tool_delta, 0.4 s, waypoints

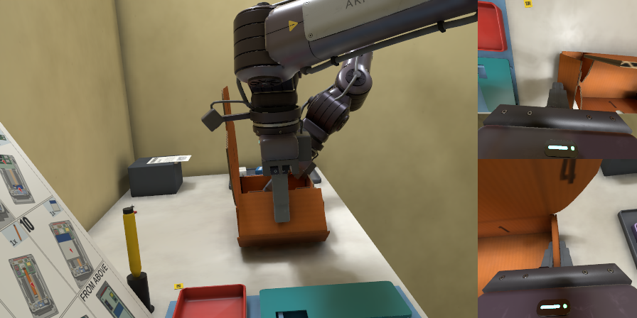R 31 253 913, -66 75 2, 2 0 100, 9. L 45 205 639, 0 100 7, 3 -7 100, 0. Base. Camera 278, -2 19 98, 100 8 0

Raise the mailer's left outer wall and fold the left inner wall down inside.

R499499503500501500498 L502532474508525501523 B500499500
